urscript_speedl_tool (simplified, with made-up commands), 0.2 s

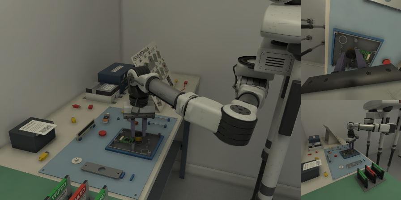R -31 517 827, 0 100 -1, -99 -1 -13, 29. Base. Camera 584, 1 42 91, 100 -3 0

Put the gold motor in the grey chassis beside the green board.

speedl(in_tool([-0.085, -0.008, 0.074, 0.01, -0.02, 0.36]), a=5)
rq_move(202)
set_base([0.000, 0.000, 0.00])
